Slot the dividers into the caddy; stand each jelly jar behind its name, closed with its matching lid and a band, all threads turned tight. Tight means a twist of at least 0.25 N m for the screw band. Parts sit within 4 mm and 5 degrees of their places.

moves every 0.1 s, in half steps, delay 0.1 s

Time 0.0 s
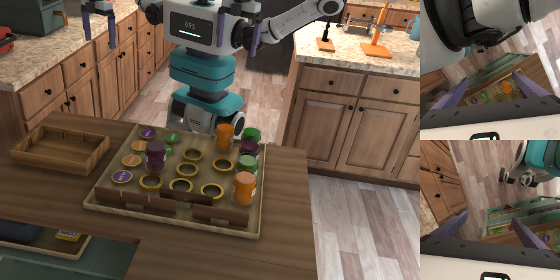C534 R397632614500600500585500447128e392566689 L533611565500600500585500447128e606560562

hold
B500500503
B500500509
B500500518
B500500528
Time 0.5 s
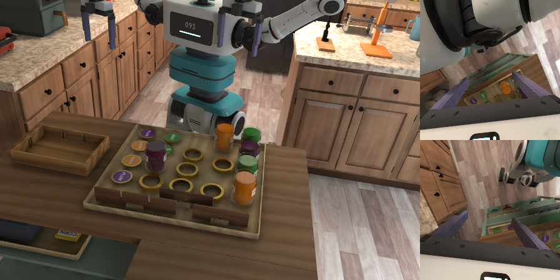C534 R398632611500600500586500449128e391566686 L535611565500600500586500449128e608560565

B500500537
R502500498 L502500500 B500500545
B500500552
B500500559
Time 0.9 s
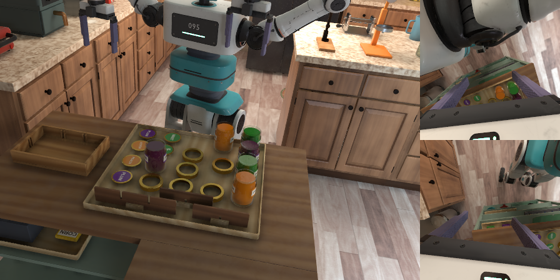C534 R402632596500600500592500461128e385566669 L544611569500600500592500461128e617560579

B500500565
B500500569
B500500573
B500500576
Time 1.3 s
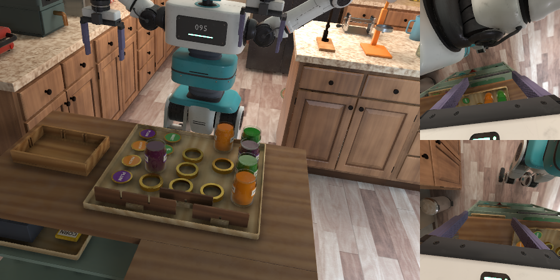C534 R414632574500600500598500482128e381566642 L558611579500600500598500482128e627560604

L500500502 B499500578
B499500579
R500500500 B500500579
B500500577
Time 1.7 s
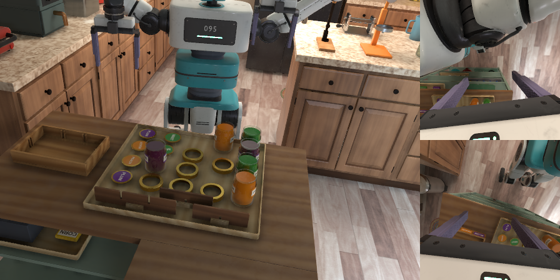C534 R432632553500600500600500507128e384566610 L571611593500600500600500507128e631560634

B500500574
L500500500 B500500570
B500500566
B500500560
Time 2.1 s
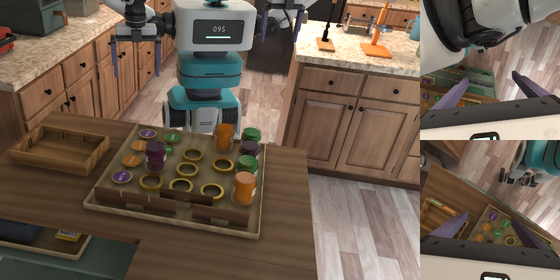C534 R453632538500600500596500528128e393566584 L579611608500600500596500528128e629560661

B500500553
B500500546
B500500539
B500500530
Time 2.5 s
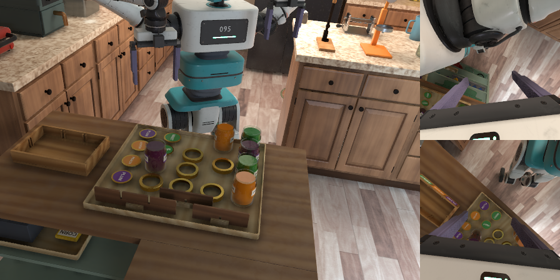C534 R468632531500600500591500542128e402566567 L582611618500600500591500542128e624560679

R498500500 L500500498 B500500521
B500500512
R498500500 B502500507
B512500515
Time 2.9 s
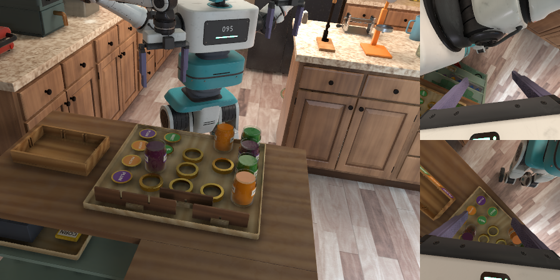C534 R473632529500600500589500546128e405566562 L583611621500600500589500546128e622560684

B526501532
R505502495 B539502548
B546502556
B547502557
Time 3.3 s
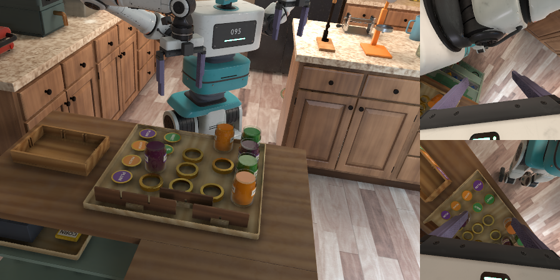C534 R495632512500600500582500558128e424566536 L593611618500600500582500558128e623560685

B541502551
B530501538
B515501520
hold
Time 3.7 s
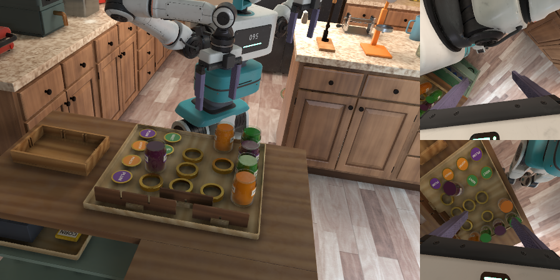C534 R518632499499600500574500567128e444566514 L602611616500600500574500567128e624560686

R494498503
hold
hold
hold
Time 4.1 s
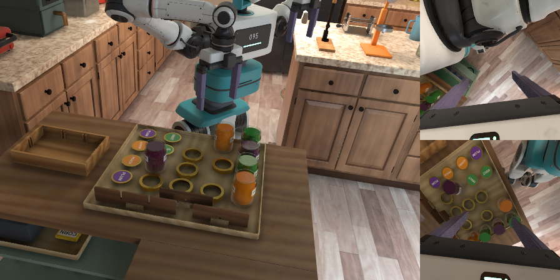C534 R517632499500600500574500567128e443566515 L601611616500600500574500567128e624560687

hold
hold
hold
L497502496499496504500
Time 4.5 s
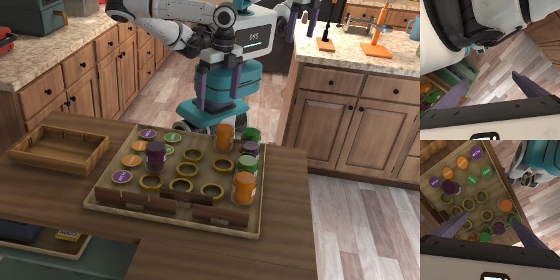C534 R517632499500600500574500567128e444566515 L601611616500600500574500567128e624560687

L490502492496490509500
L485502484490484514500
L480502477487478521500e500516514
L475502472487472527500e501518516
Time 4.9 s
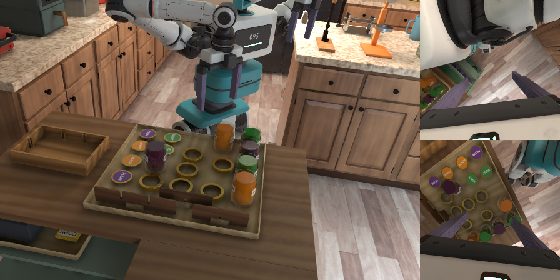C534 R517632499500600500574500567128e444566515 L598612613489599493565512575128e624562688

L471496464483466531500e505524517
L468490457482460538500e507530519
L467484449484454548500e509536519
L469474442484450556500e511542518
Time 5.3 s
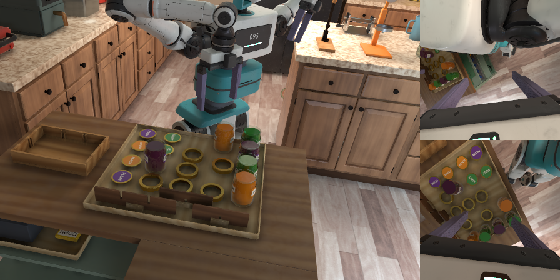C534 R517632499500600500574500567128e444566515 L591610604465590475532537587128e626568692

L475460437485448562500e514546520
L480448434488446569500e515550518
L490438431491444577500e517556515
L501428429497444586500e518556511
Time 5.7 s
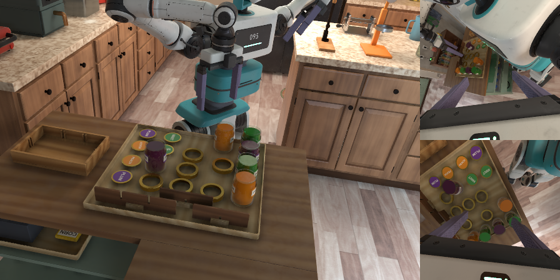C534 R517632499500600500574500567128e444566515 L587599589441561447471545585128e629579696

L518420430500446593500e521562506
L537420432505450599500e523566504
L554424436509456606500e524568498
L570432435514460613500e525566491
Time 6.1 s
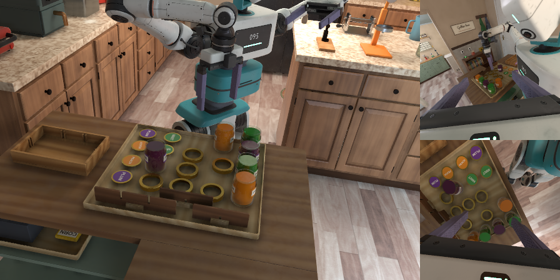C534 R517632499500600500574500567128e444566515 L594581574436515424423496564128e634592697

L582448435519466617500e527564483
L590468435523474618500e528562477
L592492433525480617500e529560470
L589520429529482617500e529556466
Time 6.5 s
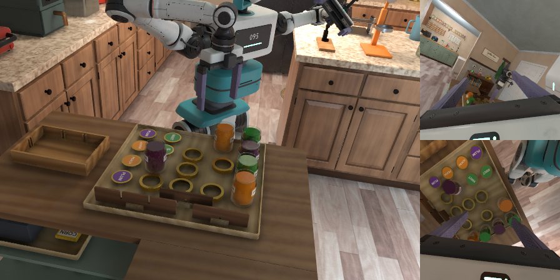C534 R517631499500600500574500567128e443566515 L614574559457480412451423541128e640606692

L576544427533488614500e528548463
L560564428534492610500
L546584429537492605500
L527600432538494601500
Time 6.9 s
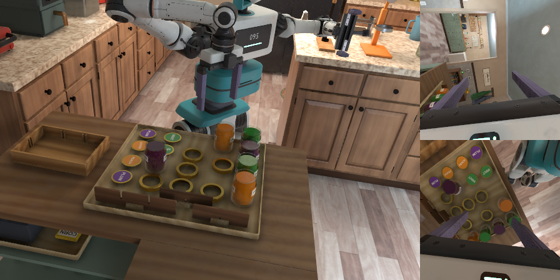C534 R517632499500600500574500567128e444566515 L628588543483480404529405514128e646616682

L507608436539494593500e523530445
L490614443541494584500e523518445
L475616454542494574500e521506447
L467614465542494566500e517504448
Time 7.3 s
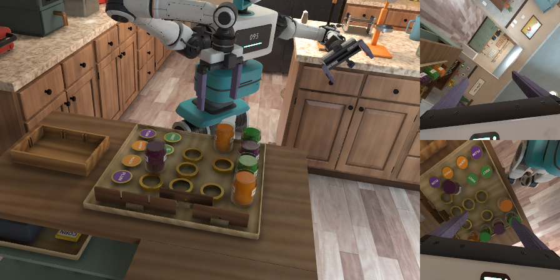C534 R517632499500600500574500567128e444566515 L626613530493504400582443492128e651621669

L463606476540492556500e513504449
L461600485537492548500e512498453
L462590493535492538500e510496455
L467580500532492531500e510492464
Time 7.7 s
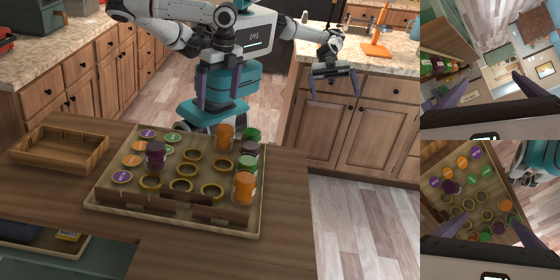C534 R517632499500600500574500567128e444566515 L617635526493530405597481487128e653622659

L472566505527492526500e507490468
L479552506522492518500e506494475
L483540507518494511500e504494479
L489526506512496508500e501496486
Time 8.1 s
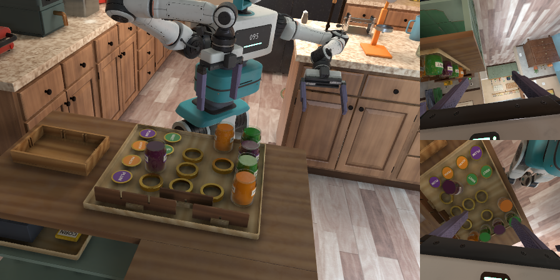C534 R517632499500600500574500567128e444566515 L612648528493545411600498491128e654620653

L494512503
L498504500502500502500
hold
hold
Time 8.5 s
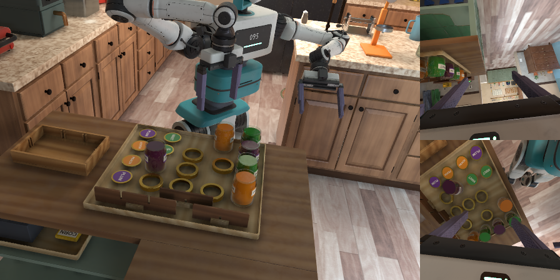C534 R517632499500600500574500567128e444566515 L612649528493547412600500492128e655620652

hold
hold
R503500504502504500500
R503502508504508497500
R506502511505512495500e494500503
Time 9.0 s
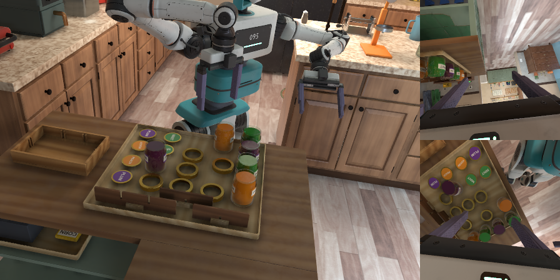C534 R518632500501600501576498565128e443566515 L612649528493547412600500492128e655620652

R509502515509516492500e495498507
R511500516511520492500e493498507
R514500520515524491500e493500507
R519498525516530489500e491502508
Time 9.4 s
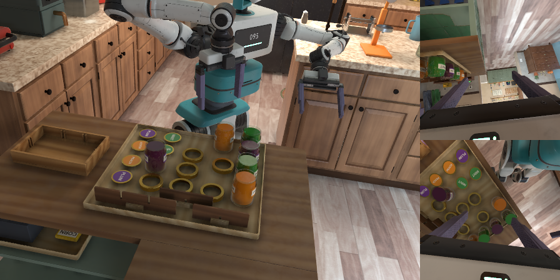C534 R520632504508599509585489552128e442566517 L612649528493547412600500492128e655620652

R521496527518534489500e490502510
R523494528522538488500e490500512
R530490529526544487500e488502512
R534484529530548486500e486504513
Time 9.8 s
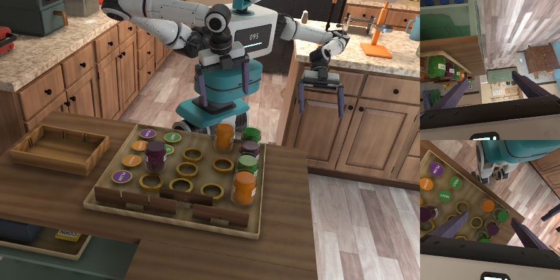C534 R526631510522595521594474521128e440566519 L612649528492547412600500492128e655620652

R535480526534552486500e484504513
R538474522538556487500e484502515
R542466519544560486500e482506515
R545460512548564485500e481510518
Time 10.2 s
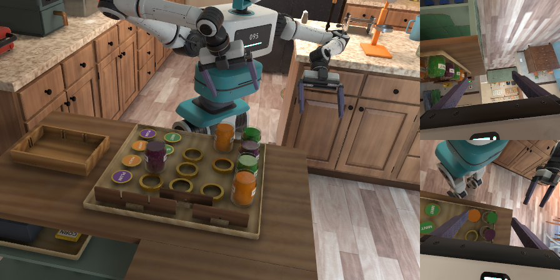C534 R534625515544583534589466470128e436567523 L612649528493547412600500492128e655620652

R547452502552566487500e481510518
R545446492559568487500e481510518
R543440480567570486500e477512520
R539434467572572485500e477514520
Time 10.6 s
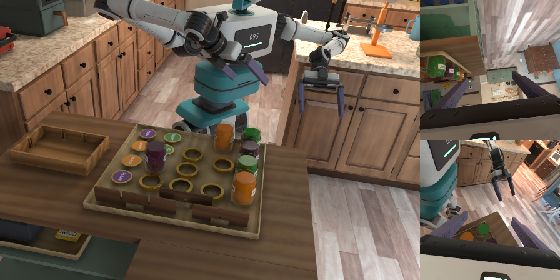C534 R544613514571561536555485418128e432569527 L612649528492547412600500492128e655620652

R532430450578572484500e475518521
R523428435586570481500e476518523
R512430421592570480500e476520523
R497436405597568477500e476522523
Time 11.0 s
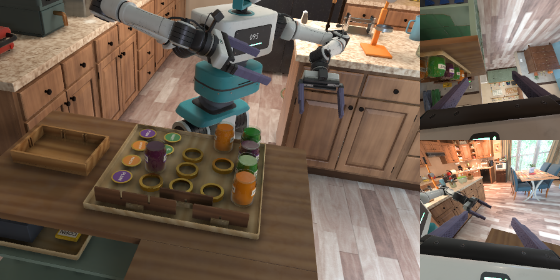C534 R549597499594529519505542409128e427573532 L612649528492547412600500492128e655620652

R481442394605564471500e476526523
R465454382610562468500e478528522
R449470375613560463500e478530522
R434490372617556459500e478532522
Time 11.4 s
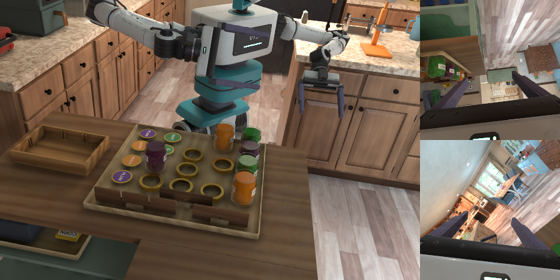C534 R542587473599502484494597475128e422578537 L612649528492547412600500492128e655620652

R418514368621554452500e479534520
R399546356622560446500e479538518
R386582350602568459500e489528506
R386604360568568492500e499516492
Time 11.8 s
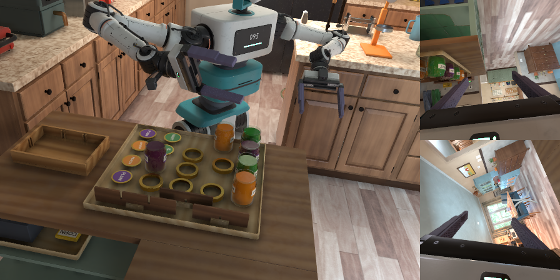C534 R520597442580501440537577552128e418585540 L612649528492547412600500492128e655620652

R389610380539560526500e505502483
R392612406525546548500e510496476
R390610432523536559500e513494473
R393612460530526564500e513496473
